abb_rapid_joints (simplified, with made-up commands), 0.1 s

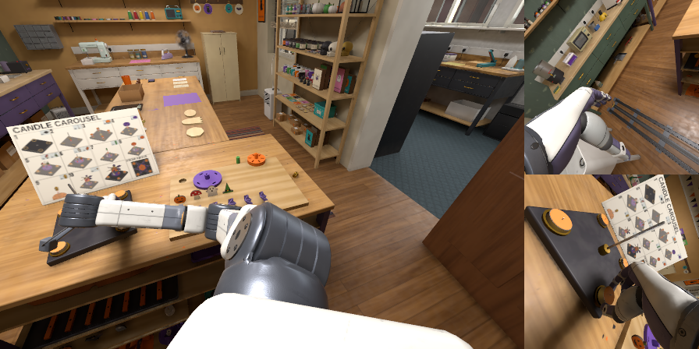R joints 31 39 -22 95 3 -95 37, 588 -445 52, -12 -33 -93, 84 -53 8, 19, tips 15 23 124, 15 71 125, 6 44 63, -10 42 56, -22 42 51. L joints 58 55 -31 112 58 -96 35, 555 313 247, 0 0 -100, -100 0 0, 96, tips 15 12 123, 21 -106 124, 4 -106 125, -13 -107 122, -28 -104 102. Torso joints 713. Base. Head -81 37. Camera 64 -85 578, 13 -78 -61, -99 -16 0
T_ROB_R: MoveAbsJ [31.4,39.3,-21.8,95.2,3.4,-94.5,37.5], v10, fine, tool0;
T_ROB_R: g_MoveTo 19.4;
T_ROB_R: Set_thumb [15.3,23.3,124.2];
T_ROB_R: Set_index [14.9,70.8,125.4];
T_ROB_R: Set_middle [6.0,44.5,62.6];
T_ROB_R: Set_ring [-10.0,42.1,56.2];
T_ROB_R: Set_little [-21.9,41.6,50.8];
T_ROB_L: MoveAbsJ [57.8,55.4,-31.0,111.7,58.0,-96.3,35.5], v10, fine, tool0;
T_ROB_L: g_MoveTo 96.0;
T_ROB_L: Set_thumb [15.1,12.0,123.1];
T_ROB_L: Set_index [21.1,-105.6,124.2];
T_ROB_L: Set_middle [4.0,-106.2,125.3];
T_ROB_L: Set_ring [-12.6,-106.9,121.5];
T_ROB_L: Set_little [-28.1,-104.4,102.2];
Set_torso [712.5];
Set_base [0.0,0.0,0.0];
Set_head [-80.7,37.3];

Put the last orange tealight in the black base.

T_ROB_R: MoveAbsJ [30.5,39.3,-21.7,95.2,3.1,-93.7,38.0], v40, fine, tool0;
T_ROB_R: g_MoveTo 4.4;
T_ROB_R: Set_thumb [16.2,35.1,121.5];
T_ROB_R: Set_index [16.3,59.0,123.1];
T_ROB_R: Set_ring [-10.5,41.6,56.8];
T_ROB_R: Set_little [-21.5,41.6,50.7];
Set_head [-80.6,37.3];
